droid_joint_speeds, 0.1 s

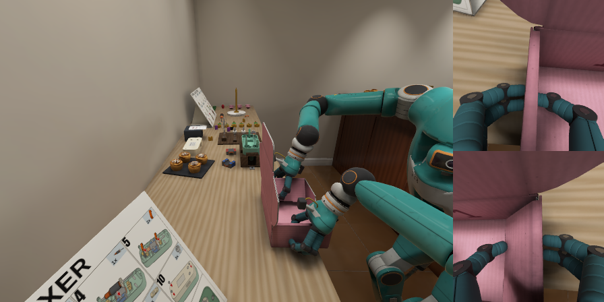R joints 92 54 -74 105 -121 68 -14, 575 -97 30, 43 12 -90, 4 -99 -12, 49, tips 0 -40 138, 12 26 131, -12 26 131. L joints 79 50 -64 111 -144 82 -10, 571 118 17, 59 1 -81, 2 -100 0, 5, tips 0 11 128, 12 -11 130, -12 -11 129. Torso joints 421. Base. Camera 724 537 479, 4 -91 -40, -100 -3 -3

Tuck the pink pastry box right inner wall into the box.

[0.02, -0.08, -0.06, -0.08, -0.04, 0.12, 0.05, 0.64, 0.000, 0.000, 0.000, 0.000, 0.027, -0.001, 0.000, -0.012, 0.000, 0.00, 0.00, 0.00, 0.00, 0.00, 0.01, 0.00, 1.00, 0.000, 0.000, 0.000, 0.000, 0.000, 0.000, 0.000, 0.000, 0.000, 0.000, 0.000, 0.000, 0.00]
